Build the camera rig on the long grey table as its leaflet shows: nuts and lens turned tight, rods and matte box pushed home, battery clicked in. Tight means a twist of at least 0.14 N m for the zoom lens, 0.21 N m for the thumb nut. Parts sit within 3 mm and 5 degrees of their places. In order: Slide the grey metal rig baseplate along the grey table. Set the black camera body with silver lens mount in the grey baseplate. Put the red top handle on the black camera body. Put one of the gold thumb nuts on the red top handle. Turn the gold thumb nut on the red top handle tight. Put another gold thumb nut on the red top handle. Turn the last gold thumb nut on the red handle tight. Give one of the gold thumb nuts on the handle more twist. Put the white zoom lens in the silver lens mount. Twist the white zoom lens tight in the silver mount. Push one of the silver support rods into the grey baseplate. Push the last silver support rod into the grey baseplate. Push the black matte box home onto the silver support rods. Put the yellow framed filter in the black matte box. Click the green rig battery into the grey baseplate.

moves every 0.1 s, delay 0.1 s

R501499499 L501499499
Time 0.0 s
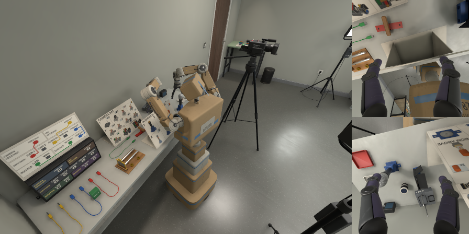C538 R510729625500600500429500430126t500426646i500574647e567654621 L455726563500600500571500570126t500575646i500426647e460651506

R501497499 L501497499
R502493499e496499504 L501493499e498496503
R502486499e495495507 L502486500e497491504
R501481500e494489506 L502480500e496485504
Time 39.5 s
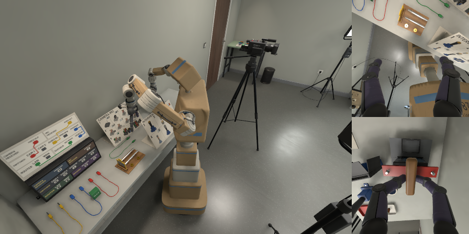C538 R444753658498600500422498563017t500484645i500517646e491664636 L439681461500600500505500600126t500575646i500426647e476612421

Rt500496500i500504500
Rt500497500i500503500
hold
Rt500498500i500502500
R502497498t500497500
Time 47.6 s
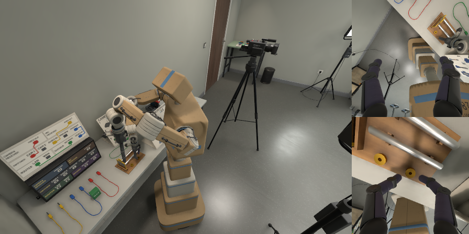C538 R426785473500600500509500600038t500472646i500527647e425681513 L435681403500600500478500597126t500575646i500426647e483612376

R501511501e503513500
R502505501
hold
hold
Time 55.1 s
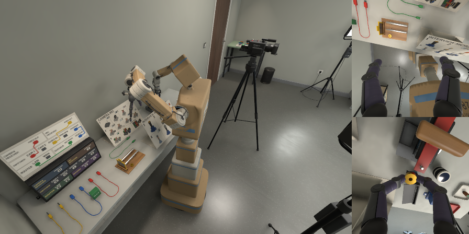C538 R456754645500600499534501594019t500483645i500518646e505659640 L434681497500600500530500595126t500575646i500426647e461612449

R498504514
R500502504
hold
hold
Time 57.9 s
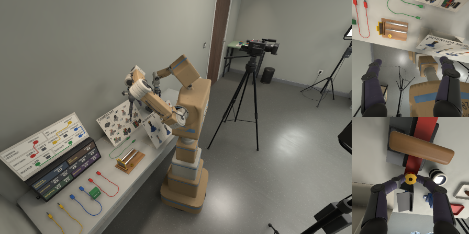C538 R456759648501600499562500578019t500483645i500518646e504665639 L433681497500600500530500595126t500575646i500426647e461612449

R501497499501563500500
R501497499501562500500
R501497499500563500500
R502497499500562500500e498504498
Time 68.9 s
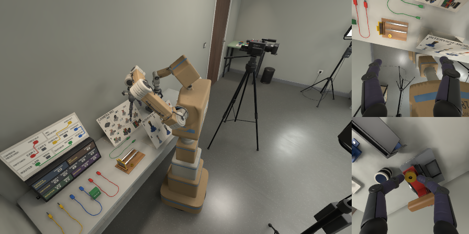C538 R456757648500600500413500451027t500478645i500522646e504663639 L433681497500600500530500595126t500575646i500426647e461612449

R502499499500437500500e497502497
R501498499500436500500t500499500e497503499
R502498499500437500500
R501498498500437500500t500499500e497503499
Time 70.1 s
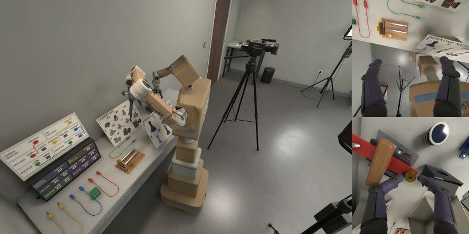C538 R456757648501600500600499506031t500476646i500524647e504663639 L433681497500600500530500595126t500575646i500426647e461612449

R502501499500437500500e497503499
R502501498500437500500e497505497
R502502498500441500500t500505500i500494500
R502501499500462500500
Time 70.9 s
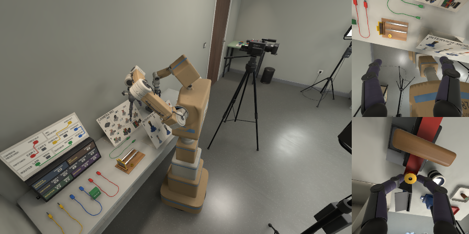C538 R456759649501600500537500593023t500480646i500520647e504663639 L433681497500600500530500595126t500575646i500426647e461612449

R501498498500505500500t500533482i500454469
R501497498500525500500
R501497498500548500500
R501497498500560500500i500455470
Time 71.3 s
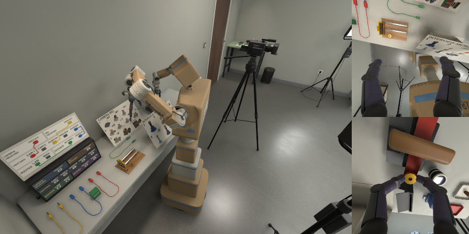C538 R456759648501600500557500582020t500482645i500518646e504665639 L433681497500600500530500595126t500575646i500426647e461612449

R501497498500563500500
R501497498501562500500
R501498498501563500500
R501497498501563500500e497504497
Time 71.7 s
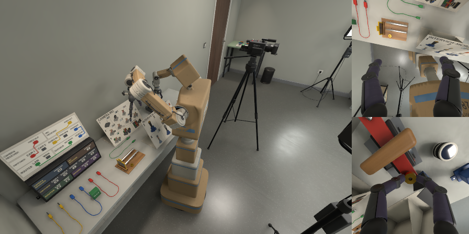C538 R456759648501600500600499508019t500482645i500518646e505669640 L433681497500600500530500595126t500575646i500426647e461612449

R502497499500563500500e496498498
R502497499500562500500
R502497498500564500500e498502498
R502497498501564500500e496500498
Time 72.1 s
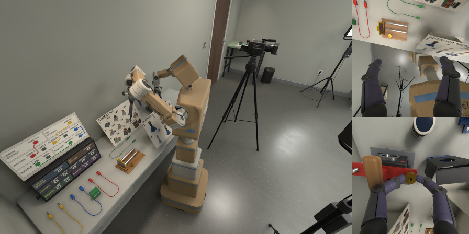C538 R456759649500600500569499427019t500482645i500518646e505669640 L433681497500600500530500595126t500575646i500426647e461612449

R502497498501564500500e497498497
R502497498500562500500
R502497498500563500500e496501497
R502497498500563500500
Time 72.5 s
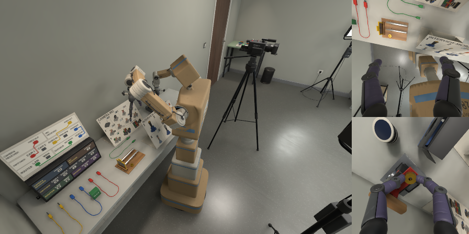C538 R456759649500600500485500401019t500482645i500518646e505669640 L433681497500600500530500595126t500575646i500426647e461612449

R501497498500563500500e495500497
R502497498500563500500e497499497
R501497498500563500500e495498497
R501497498500563500500
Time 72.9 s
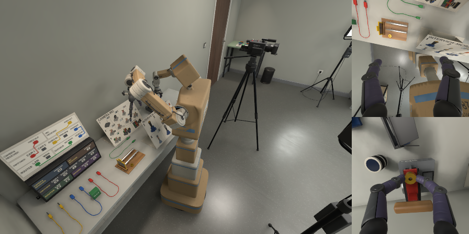C538 R456759649500600500414500449019t500482645i500518646e505669640 L433681497500600500530500595126t500575646i500426647e461612449

R501497498500564500500e496501497
R501497498500563500500e496499497
R501497498501563500500e496499497
R501497498501564500500e497501497
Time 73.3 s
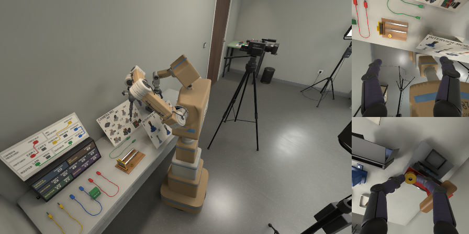C538 R456759649500600500406500535019t500482645i500518646e505669640 L434681497500600500530500595126t500575646i500426647e461612449

R501497498500560500500t500525488i500464480
R501497498500539500500t500509497i500486495
R501497498500516500500t500499500i500501500
R501498498500504500500t500497500i500503500
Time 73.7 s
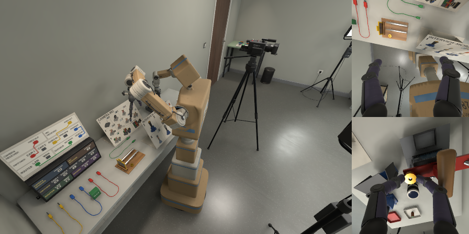C538 R456759649500600500449500586021t500481645i500519646e505670640 L434681497500600500530500595126t500575646i500426647e461612449

Rt500497500i500503500
hold
hold
Ri500501500
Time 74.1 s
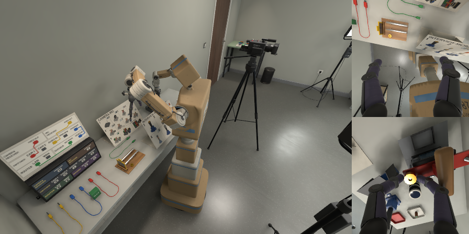C538 R455759648500600500450500587028t500477645i500522646e505670640 L433681497500600500530500595126t500575646i500426647e461612449

Rt500499500i500502500
R503498499
hold
hold
hold
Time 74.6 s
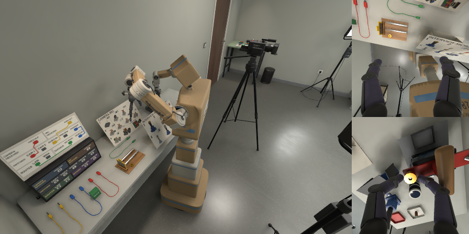C538 R456759649500600500450500587030t500476646i500524646e505670640 L433681497500600500530500595126t500575646i500426647e461612449

R501496498500475500500
R501494498500450500500t500499500
R501494498500439500500e495487496
R501495499500437500500
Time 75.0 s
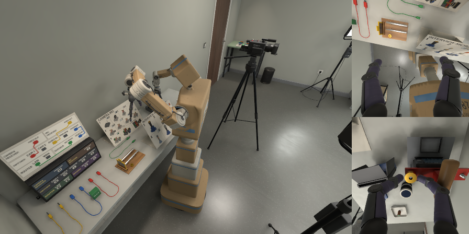C538 R456758649500600500412500548031t500476646i500523646e505667640 L434681497500600500530500595126t500575646i500426647e461612449

R502497499500436500500
R502498498500438500500
R502498498500437500500
R501498498499437500500e495498497
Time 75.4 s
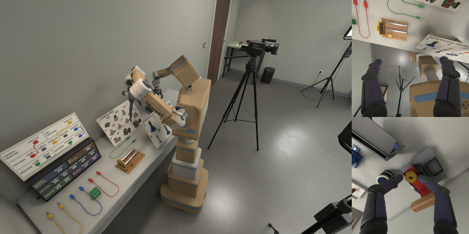C538 R456758649500600500408500461031t500476646i500524646e505663640 L433681497500600500530500595126t500575646i500426647e461612449

R501498499499437500500e496503497
R501498498500438500500
R502499498500437500500e497502499
R501498498500438500500
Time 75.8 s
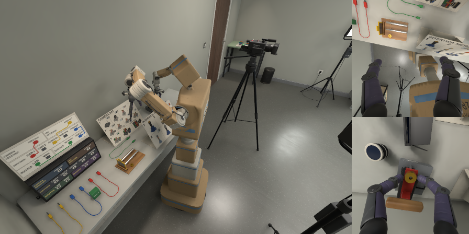C538 R456758648500600500473500404031t500476646i500524646e504663640 L433681497500600500530500595126t500575646i500426647e461612449

R502498499500437500500e497503498
R501498499500436501500
R502499499500437500500e497502499
R501498498500438500500e496503497
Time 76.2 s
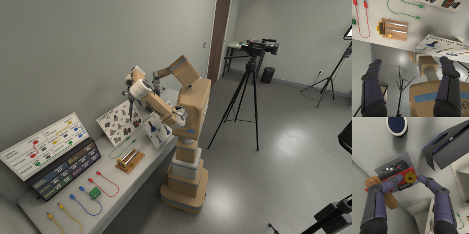C538 R456758649500600500559499419031t500476646i500524646e504663640 L433681497500600500530500595126t500575646i500426647e461612449

R501498498500437500500
R501498498500436501500e498499498
R501498499500437501500e498501498
R502498499500437500500e498506500
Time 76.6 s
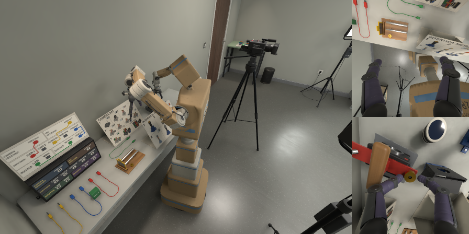C538 R456758648500600500600500495031t500476646i500524646e504663640 L433681497500600500530500595126t500575646i500426647e461612449

R502499499500437500500
R501501498500437500500e496503498
R501502498500437500500
R502502499500442500500t500505500i500495500e496502498
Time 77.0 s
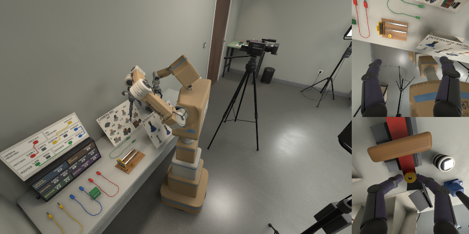C538 R456759648501600500567500574031t500476646i500524646e504663639 L433681497500600500530500595126t500575646i500426647e461612449

R501500499500461501500t500509500
Rt500504500
R502499499500498500500t500499500i500499500
Rt500511495i500480492
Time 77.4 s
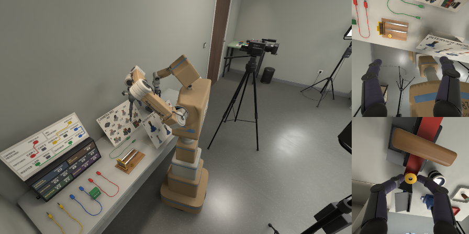C538 R456759648500600500538500593026t500479646i500521647e504663639 L434681497500600500530500595126t500575646i500426647e461612449

Rt500525488i500464481
R501498498500504500500t500534481i500455470
R501498498500525500500t500533482i500456471
R500498499501548500500
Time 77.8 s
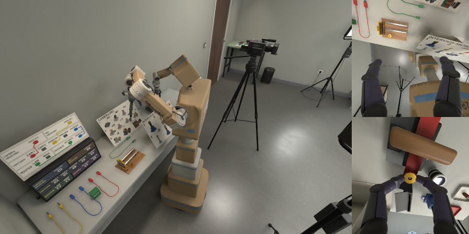C538 R456760648501600499549500587019t500481645i500517645e504664640 L434681497500600500530500595126t500575646i500426647e461612449

R499497500501560500500i500457472
R500497500501563500500
R500497501501564501500
R501498501501565501500
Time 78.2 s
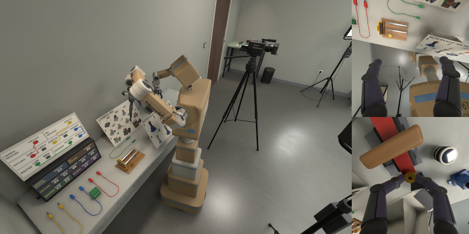C538 R456760648501600500598499519019t500481645i500517645e505668640 L433681496500600500530500595126t500575646i500426647e461612449

R501498501500564500500e497503497
R502497502500563500500
R502497502501564500500e497500498
R503498501501565500500e498498498
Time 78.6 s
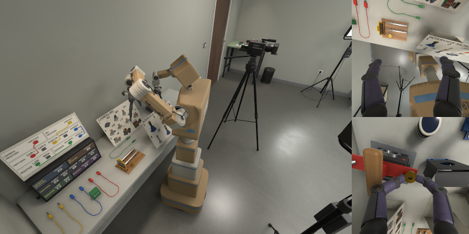C538 R455760648500600500576500435019t500482645i500517645e505669640 L433681496500600500530500595126t500575646i500426647e461612449

R504497501501564499500
R504497501500565499500e495500496
R505498500500563500500e498500499
R505497499501564500500e498500499
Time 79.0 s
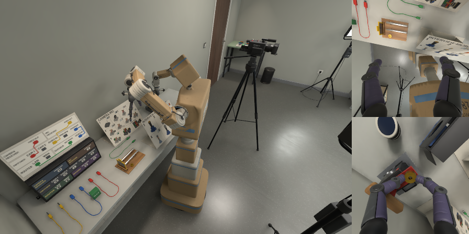C538 R455760648500600500498500400019t500482645i500517645e505669640 L433681497500600500530500595126t500575646i500426647e461612449

R505497499500564500500e498500498
R505498498500564499500e496500495
R505498498500564499500e495501496
R504497497500563499500e495501496
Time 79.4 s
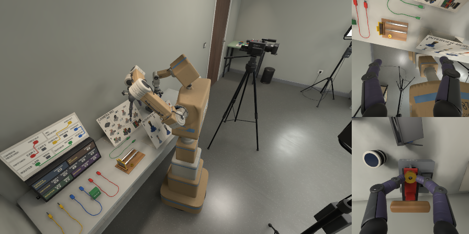C538 R455760649500600500420500440019t500482644i500518645e505669640 L433681497500600500530500595126t500575646i500426647e461612448

R504497496500563500500e497501498
R503497496500564500500e497502497
R503498496500564500500e496503497
R502497496500565500500e495503497
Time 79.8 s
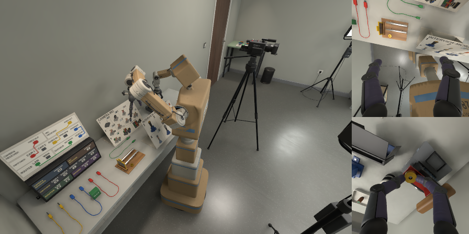C538 R456760649500600500403500525019t500482644i500517645e505669641 L434681497500600500530500595126t500575646i500426647e461612448

R501497495500563500500e495501496
R501498496499559500500e497503496
R500497496499539500500
R499497496500516500500
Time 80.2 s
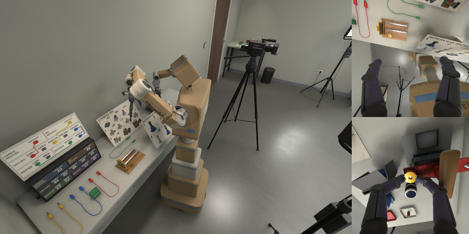C538 R457760649501600500447501585018t500483644i500517645e505670640 L434681497500600500530500595126t500575646i500426647e461612449

hold
R498497496
R501498498500500500500
hold
hold
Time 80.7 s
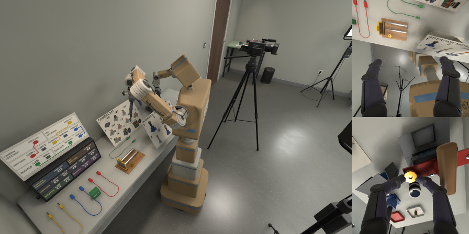C538 R457760649502600501450500586016t500483644i500516645e505670640 L433681497500600500530500595126t500575646i500426647e461612449

hold
Rt500525487i500463478
Rt500511496i500483493
Rt500499500i500501500
Rt500497500i500502500
Rt500497500i500503500
hold
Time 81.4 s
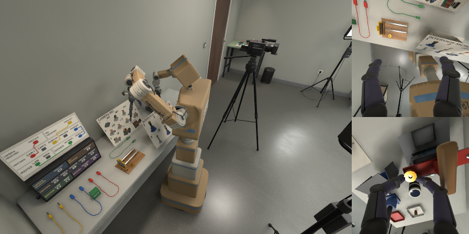C538 R457760649501600500450500586022t500480644i500519646e505670640 L433681497500600500530500595126t500575646i500426647e461612449

Lt500497500i500504500
R500493498 L501503497500496500500t500488500i500512500e500500500
R500487497500498501500t500497500i500504500 L501508495500490500500t500488500i500512500e499501497
R500481497500490501500t500494500i500506500 L500516490500482500500t500490500i500511500e498502491
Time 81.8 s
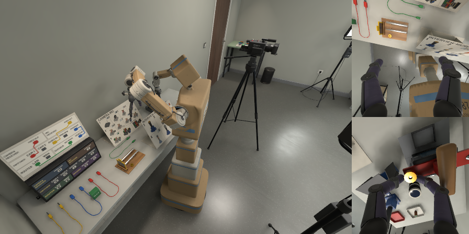C538 R456758649501600500449500586025t500478645i500520646e505669641 L433682496500600500526500596117t500567646i500434647e461612448

R502479497500480500500t500494501i500506501e500483499 L498524486500474500500t500493500i500511500e496504487
R502482497499466500500e499482498 L498529484501468500500t500494500i500511500e491509485
R503487496499454500500 L497530483501466500500t500495500i500511500
R504490496500448500500 L497531483500465501500t500494500i500511500
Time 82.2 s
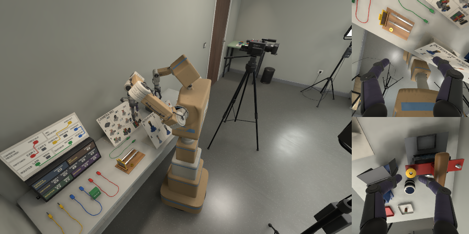C538 R456752648500600500422500563037t500472645i500526646e507662641 L432692491501600500488500599093t500557646i500447647e458616441

R505492496500446500500 L497531484500465501500t500493500i500511500
R505493496500445500500 L497532484500464500500t500492500i500511500
R505493496500446500500 L497532483500465500500t500492500i500512500
R505493495500447500500 L496531483500465501500t500492500i500512500
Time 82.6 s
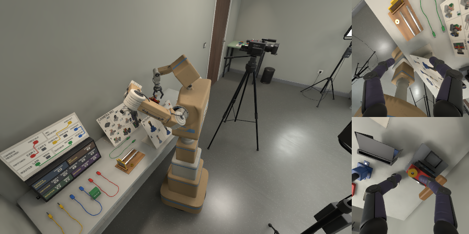C538 R458749647500600500400500492038t500472646i500527646e508658642 L430706485501600500442500582072t500549646i500460647e451624435

R505493495500445500500 L496532483500465501500t500492500i500511500
R505493495500445500500 L497532484500465500500t500492500i500505500
R505494496500446499500 L497531484500465500500t500489500i500504500e491520492
R504494496500446500500e498496498 L497531484500465501500t500488500e493519492
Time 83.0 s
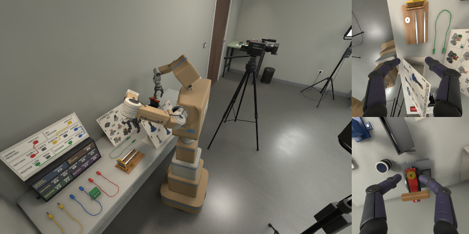C538 R459747646500600500435500424038t500472646i500527646e509654642 L428720479501600500410501544052t500539646i500470647e447634430

R504494496500446500500e501498500 L497531484500465501500t500494498i500512497
R505495496500448500500e500499500 L498530485500466500500t500497500i500501500
R505496496500449500500 L498530484500465500500t500498500i500499500e493526489
R504497496500459500500 L498531484500465501500
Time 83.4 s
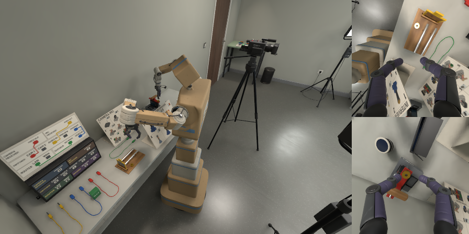C538 R460745644500600500505500400038t500472646i500527646e511653643 L427733473501600500400501495038t500530646i500476646e444643426

R503497497500472500500e498501499 L498531484500465501500
R502497498500485500500 L497531484500465501500
L497531484500465501500
R501499500500499500500 L496532485500466501500
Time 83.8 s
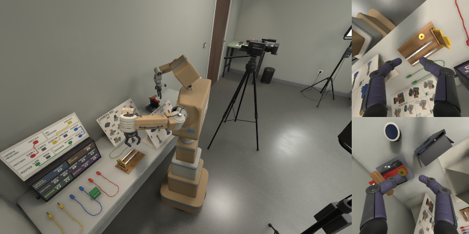C538 R461745644500600500540500408038t500472646i500527646e511653643 L425746466500600500415500448039t500528646i500473647e443652422

L494533485500465501500
L492534485500465501500
L491534486500467501500
L490536487501468501500
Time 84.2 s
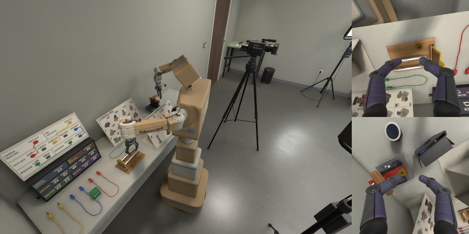C538 R461745644500600500540500408038t500472646i500527646e511653643 L422761460500600499450499413039t500528646i500473647e442663420

R502498499 L491536489501470501500
L492537490500471501500e498524506
L494536493500474501500e497523510
L496535496500480501500
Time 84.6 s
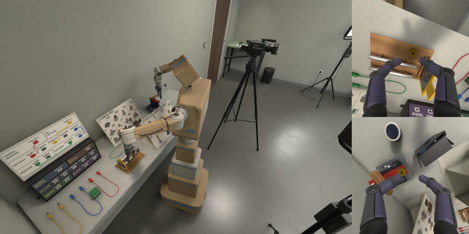C538 R461745644500600500540500408038t500472646i500527646e512653643 L418776456500600499491499400039t500528646i500473647e441673422

L498532498500486501500
L500525499500492501500
L501515500
L501506500
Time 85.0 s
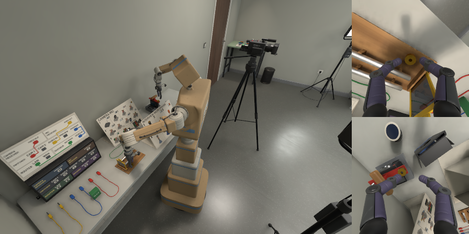C538 R461745644500600500540500408038t500472646i500527646e511653643 L416789455500600499509499400039t500528646i500473647e441681425

hold
hold
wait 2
R501499499 L501498499
R500499499 L502497499
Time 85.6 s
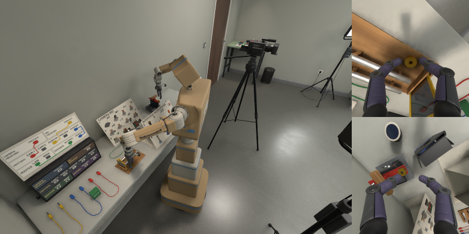C538 R461745644500600500540500408038t500472646i500527646e511653643 L417790455499600499508499400039t500528646i500473647e441681425

hold
hold
L501498500
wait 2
L501500499501500499500
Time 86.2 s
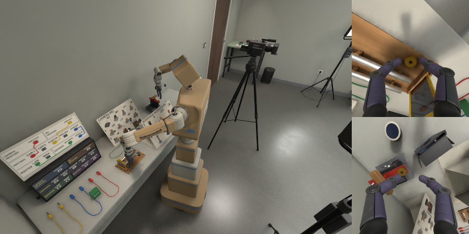C538 R461745644500600500540500408038t500472646i500527646e511653643 L417789455499600499508499400039t500528646i500473647e441681424

L500500499
L500500499
L500500500t500490500i500509500
Lt500488500i500512500
